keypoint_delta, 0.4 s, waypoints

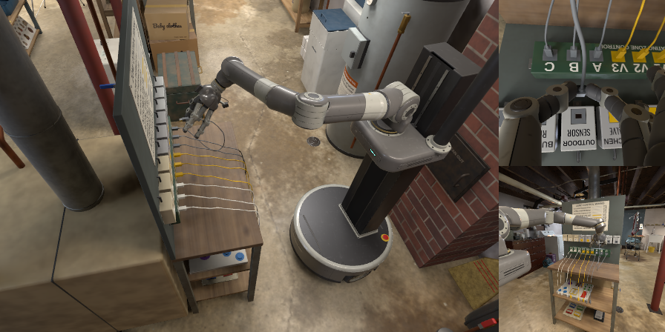R -226 901 1000, -67 71 -23, 26 -6 -96, 8, tips 0 -18 175, 30 94 176, 0 14 177, -30 94 176. Base. Camera 1919, 3 77 63, 100 -3 0

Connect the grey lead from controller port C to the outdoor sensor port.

R492490499498496489494498506t500521491i500501500m500469484r500500500 B500500500
